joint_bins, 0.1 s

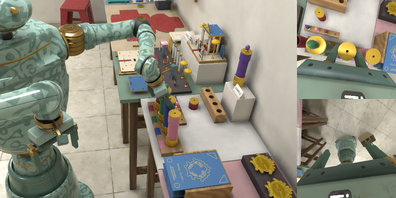R joints 122 29 -100 107 -102 103 -137, 434 -96 284, 0 0 -100, 0 -100 0, 110. L joints 90 78 -88 126 92 -112 -43, 443 425 181, 32 39 -86, 78 -62 0, 47. Torso joints 314. Base. Camera 990 -367 941, -51 60 -61, 75 66 4

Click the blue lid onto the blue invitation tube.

128 128 128 128 128 128 128 255 126 128 127 128 125 130 128 86 128 128 128 128
